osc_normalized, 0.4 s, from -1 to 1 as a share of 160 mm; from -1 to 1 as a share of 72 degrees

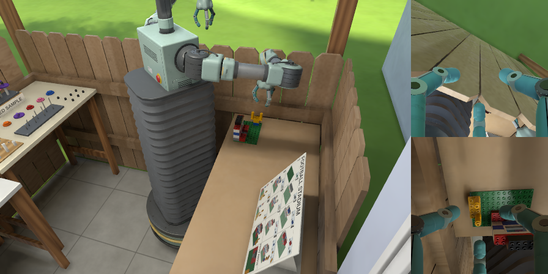R 451 -193 180, 0 0 -100, -99 -14 0, 60, tips 0 -38 146, 33 19 147, -33 19 146. L 381 270 477, -1 0 -100, 99 17 -1, 60, tips 0 38 146, 33 -19 147, -33 -19 147. Base. Camera -464 -1149 1014, 38 67 -64, 85 -52 -5

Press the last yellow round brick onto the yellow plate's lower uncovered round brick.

done
